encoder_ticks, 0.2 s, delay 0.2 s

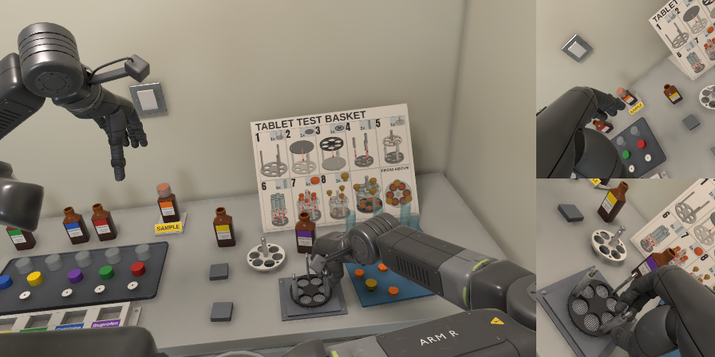R joints 99 80 -113 111 84 -31 4, 459 -335 75, 9 8 -99, 88 46 12, 13, tips 15 33 124, 23 63 125, 6 60 125, -10 42 57, -22 41 52. L joints 112 11 -64 92 73 -112 74, 437 -12 407, 0 0 -100, -100 0 0, 96, tips 15 12 123, 21 -106 124, 4 -106 125, -13 -107 122, -28 -104 102. Torso joints 303. Base. Camera -198 -300 721, 85 8 -51, 2 -99 -11
3178,2959,767,3306,3005,1690,2097,13,15,33,124,23,63,125,6,60,125,-10,42,57,-22,41,52,3327,2179,1322,3097,2884,769,2890,96,15,12,123,21,-106,124,4,-106,125,-13,-107,122,-28,-104,102,303,0,0,2048

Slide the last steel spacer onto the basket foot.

3188,2964,777,3310,3015,1673,2093,20,15,30,124,23,65,126,6,65,125,-10,41,63,-22,40,58,3327,2179,1322,3097,2884,769,2890,96,15,12,123,21,-106,124,4,-106,125,-13,-107,122,-28,-104,102,303,0,0,2048
